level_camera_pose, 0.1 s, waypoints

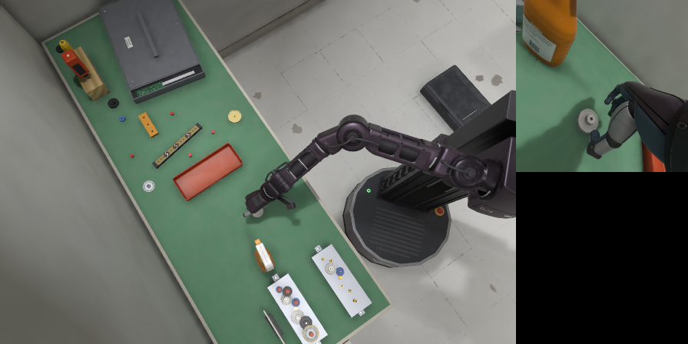R -7 1343 213, 0 100 0, -87 0 -49, 34, tips 12 7 92, 13 71 93, 5 36 62, -8 34 55, -18 33 50. Base. Camera 2234, 0 97 25, 100 0 0
R498836303500600500413500451034t500500500i500500500m500500500r500500500l500500500 B500500500

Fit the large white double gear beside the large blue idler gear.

R498837303500600500413500451035i500501500m500500499r500501499 B500501500
